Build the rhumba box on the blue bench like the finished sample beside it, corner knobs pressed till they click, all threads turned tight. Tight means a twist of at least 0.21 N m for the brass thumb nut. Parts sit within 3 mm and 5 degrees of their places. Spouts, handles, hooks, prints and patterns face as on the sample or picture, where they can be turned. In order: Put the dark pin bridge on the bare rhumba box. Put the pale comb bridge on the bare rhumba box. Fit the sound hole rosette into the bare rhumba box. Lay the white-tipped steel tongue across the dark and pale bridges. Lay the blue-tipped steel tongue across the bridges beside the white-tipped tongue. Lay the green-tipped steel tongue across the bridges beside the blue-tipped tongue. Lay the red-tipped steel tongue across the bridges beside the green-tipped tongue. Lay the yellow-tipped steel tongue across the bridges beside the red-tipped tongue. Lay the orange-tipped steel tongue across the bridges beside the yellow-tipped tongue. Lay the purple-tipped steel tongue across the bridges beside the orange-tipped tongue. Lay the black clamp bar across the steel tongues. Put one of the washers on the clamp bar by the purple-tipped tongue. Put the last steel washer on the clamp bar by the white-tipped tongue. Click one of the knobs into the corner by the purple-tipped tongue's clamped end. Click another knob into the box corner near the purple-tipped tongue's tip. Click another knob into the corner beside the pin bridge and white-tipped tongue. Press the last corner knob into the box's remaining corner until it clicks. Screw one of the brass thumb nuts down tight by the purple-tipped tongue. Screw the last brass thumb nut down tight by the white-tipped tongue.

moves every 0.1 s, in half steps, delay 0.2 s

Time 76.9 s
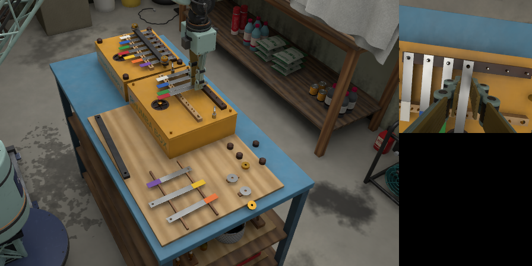C543 R500725566500600500551500414019e402588528

R500514500
R500512500
R500508500
hold
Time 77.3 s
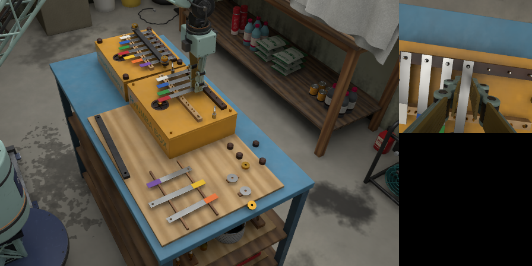C543 R500728566500600500551500414019e403589528

hold
R500502500500500500510
R500502500500500500507
hold
